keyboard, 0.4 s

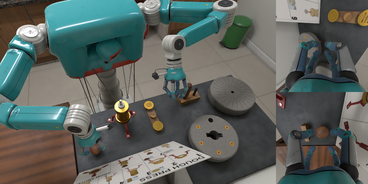R -181 680 243, 0 100 0, -46 0 -89, 58, tips 0 -36 123, 36 0 123, 0 36 123, -36 0 123. L 159 601 421, 12 84 -53, -91 31 29, 24, tips 0 19 123, 19 0 124, 0 -19 123, -18 0 123. Base. Camera 769, 0 81 59, 100 0 0

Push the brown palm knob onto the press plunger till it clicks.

R> a1 f27 s2 x1
